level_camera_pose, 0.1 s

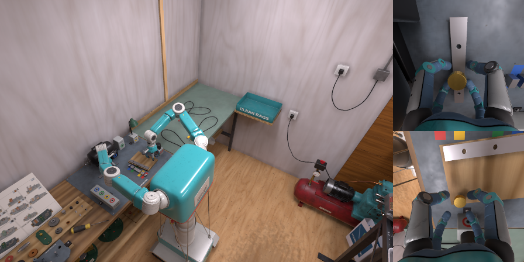R -290 1297 1190, 0 100 0, -21 0 98, 48, tips 0 -31 123, 30 0 123, 0 30 123, -31 0 123. L -614 1350 1094, 0 100 -1, 98 0 22, 42, tips 0 29 123, 27 0 122, 0 -27 122, -29 0 123. Base. Camera 2226, 2 65 76, 100 -4 0
R428824547500600500479500598048t500500500i500500500m500500500r500500500 L347837523500600499598500522042t500500500i500500500m500500500r500500500 B500500500

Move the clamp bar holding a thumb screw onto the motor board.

Rr501500500 L347838523501600499598500522057t500506500i510500500m500490500r496500500
